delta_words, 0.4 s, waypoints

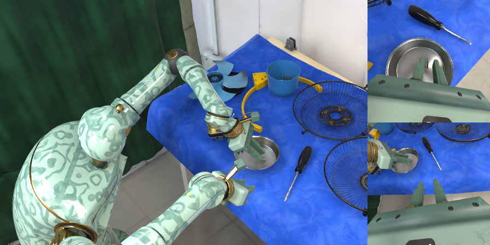R 49 1106 846, 51 68 53, 72 0 -69, 24. L 110 1206 1048, 59 79 -16, -27 1 -96, 20. Camera 1253, -8 70 71, 99 12 0

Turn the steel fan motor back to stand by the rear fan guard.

R right 0 L left 1 up 7 away 1 tipaway 0
